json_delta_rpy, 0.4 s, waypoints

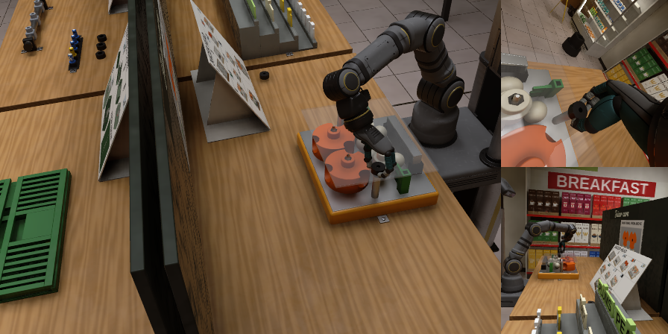R 372 308 141, 0 -1 -100, -53 85 -1, 26, tips 12 20 105, 18 62 105, 3 56 105. Base. Camera 757 1114 949, -9 -74 -67, -98 19 -8

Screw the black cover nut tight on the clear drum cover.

{"arm": {"position": {"x": -1.8, "y": -0.9, "z": 0.1}, "rotation": {"roll": 0.4, "pitch": 0.0, "yaw": -59.2}, "grip": 0.10, "thumb": {"thumb_x": 1.5, "thumb_y": 13.2, "thumb_z": -4.1}, "index": {"index_x": 0.0, "index_y": -9.8, "index_z": -2.2}, "middle": {"middle_x": 0.3, "middle_y": -2.9, "middle_z": -1.7}}, "base": {"forward": 0.0, "left": -0.2, "turn_left": 0.0}}
